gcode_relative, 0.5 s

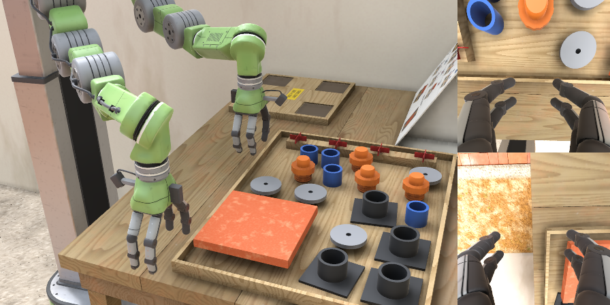R 509 -611 891, 0 -1 -100, 9 100 -1, 109, tips 18 -63 147, 18 62 147, -18 62 147, -18 -63 147. L 548 -162 892, 0 0 -100, -8 -100 0, 60, tips 18 38 147, 18 -38 147, -18 -38 147, -18 38 147. Base. Camera 935 -1364 1515, -31 83 -46, 94 33 -5

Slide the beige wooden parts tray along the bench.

T1 G91 G1 X-1.0 Y-1.6 Z-44.3 A0.0 B0.0 C0.0 S109.2
T2 G91 G1 X-0.2 Y-0.1 Z-45.7 A0.0 B0.0 C0.0 S60.6
